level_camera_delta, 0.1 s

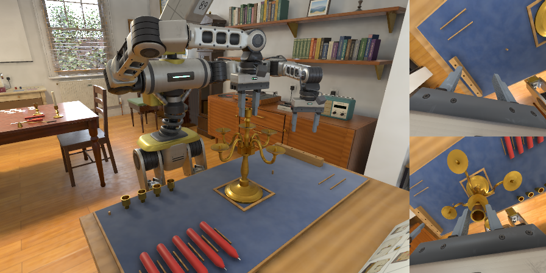R 135 188 723, 0 100 -1, -92 -1 -39, 36. L 395 303 894, 0 100 0, -99 0 13, 69. Base. Camera 1316, 0 35 94, 100 1 0

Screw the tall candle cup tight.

R500501500500444500500 L500500500 B500500500
